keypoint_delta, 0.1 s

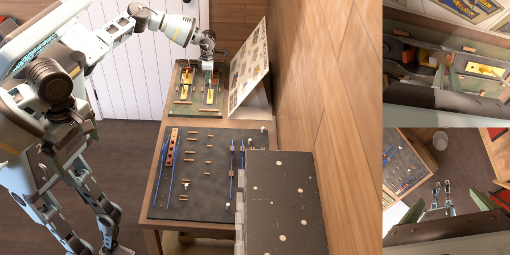R -290 634 571, 0 100 0, -47 0 -88, 110. L 31 1071 1399, 0 100 0, -11 0 -99, 11. Base. Camera 1124, -3 70 71, 100 5 0

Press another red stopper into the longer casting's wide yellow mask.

R500500500 L500499500501500511499500488 B500500500
